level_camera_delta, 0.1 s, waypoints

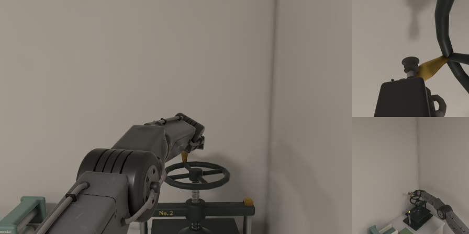R 41 289 996, 11 43 90, -16 90 -41, 40. Camera 630, 0 20 98, 100 1 0

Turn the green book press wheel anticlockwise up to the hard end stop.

R480497495491496504500
